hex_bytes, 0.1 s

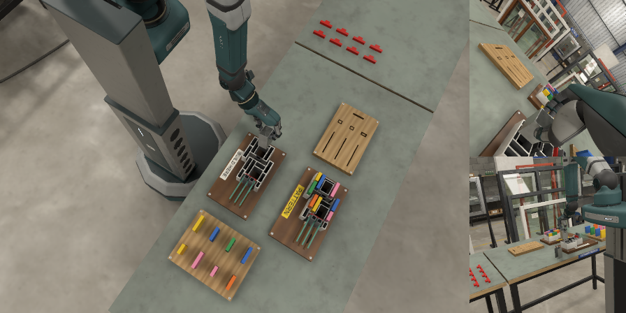R 124 946 425, 7 98 -18, 85 -15 -51, 28, tips 15 24 124, 21 68 126, 4 68 125. Base. Camera 1960, 2 94 33, 100 -2 0

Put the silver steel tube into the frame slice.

8188027F78027F6802DC5800800800800800800800800800729800805
